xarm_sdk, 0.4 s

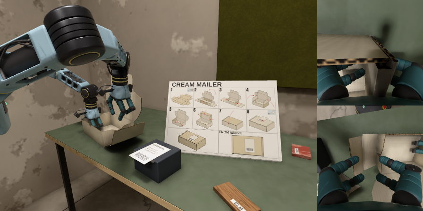R 462 -189 149, 1 18 -98, 3 98 18, 40, tips 18 -30 124, 19 26 122, -19 20 109, -19 -20 109. L 468 121 -3, 1 13 -99, 0 99 13, 20, tips 19 19 109, 19 -18 108, -19 -18 109, -19 18 109. Base. Camera 90 -826 374, 66 71 -26, 73 -69 -4
right.set_servo_cartesian([461.6, -189.1, 149.0, 169.6, 0.3, 178.0])
right.set_gripper_position(303)
right.move_thumb(18.4, -30.0, 123.6)
right.move_index(18.6, 26.1, 121.9)
right.move_middle(-18.6, 20.0, 109.4)
right.move_ring(-18.6, -20.3, 109.3)
left.set_servo_cartesian([468.0, 120.7, -2.9, 172.4, 0.8, -179.9])
left.set_gripper_position(156)
left.move_thumb(18.6, 18.7, 108.9)
left.move_index(18.6, -18.0, 108.2)
left.move_middle(-18.6, -18.1, 108.6)
left.move_ring(-18.6, 18.5, 109.1)
base.move(0.0, 0.0, 0.0)

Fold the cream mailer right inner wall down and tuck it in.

right.set_servo_cartesian([457.2, -276.2, 101.2, 156.0, 0.2, 178.0])
right.set_gripper_position(313)
right.move_thumb(18.1, -28.3, 111.8)
right.move_index(18.6, 27.9, 111.7)
right.move_middle(-18.6, 28.2, 112.7)
right.move_ring(-18.6, -28.5, 112.6)
left.set_servo_cartesian([467.2, 124.0, -14.6, 171.9, 0.4, -180.0])
left.set_gripper_position(199)
left.move_index(18.6, -23.1, 114.0)
left.move_middle(-18.6, -23.1, 112.6)
left.move_ring(-18.6, 18.7, 109.2)
base.move(-0.2, 0.0, 0.0)
